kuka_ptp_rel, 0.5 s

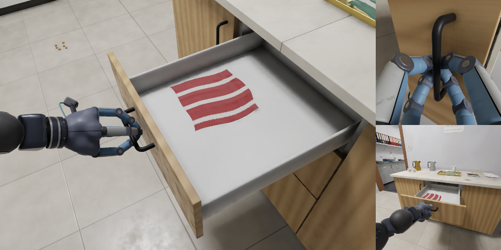R joints 92 -10 68 -73 -28 8, 278 -140 714, 85 0 -53, 38 -70 60, 3, tips 0 -11 145, 7 -1 145, -2 8 145, -7 -1 145. Torso joints 402. Base. Camera 227 -560 1204, 25 59 -77, 89 -46 -6

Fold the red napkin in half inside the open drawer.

PTP_REL {A1 0.11, A2 -0.02, A3 0.05, A4 -0.09, A5 -0.07, A6 0.01}
GRIP(41.0)
SET_thumb({thumb_x 0.0, thumb_y -15.3, thumb_z 0.0})
SET_index({index_x 16.8, index_y 0.3, index_z -0.3})
SET_middle({middle_x 0.5, middle_y 16.9, middle_z -0.5})
SET_ring({ring_x -17.2, ring_y 0.5, ring_z -0.3})
SET_base({forward -0.3, left 0.0, turn_left 0.01})
